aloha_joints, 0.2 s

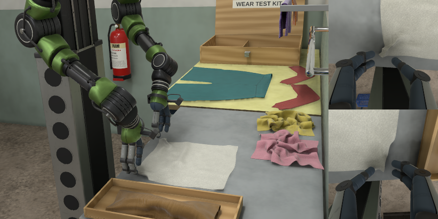R joints 15 -38 100 40 -77 61, 161 -170 831, 0 0 -100, 0 -100 0, 36, tips 0 -27 145, 12 26 147, -12 26 147. L joints -42 -35 102 42 -46 106, 162 75 845, 0 0 -100, -2 -100 0, 36, tips 0 27 146, 12 -26 147, -12 -26 147. Torso joints 824. Base. Camera 628 -1185 1405, -32 89 -34, 95 32 -5
[-0.733, -0.618, 1.780, 0.738, -0.811, 1.852, 0.28, 0.000, 0.027, 0.146, 0.012, -0.026, 0.147, -0.012, -0.026, 0.147, 0.255, -0.661, 1.743, 0.697, -1.353, 1.069, 0.29, 0.000, -0.027, 0.145, 0.012, 0.026, 0.147, -0.012, 0.026, 0.147, 0.824, 0.000, 0.000, 0.000]

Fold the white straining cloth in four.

[-0.634, -0.596, 1.798, 0.748, -0.945, 1.737, 0.20, 0.000, 0.021, 0.146, 0.012, -0.021, 0.147, -0.012, -0.021, 0.147, 0.201, -0.639, 1.773, 0.675, -1.402, 1.086, 0.21, 0.000, -0.022, 0.145, 0.012, 0.021, 0.147, -0.012, 0.021, 0.147, 0.824, 0.000, 0.000, 0.000]
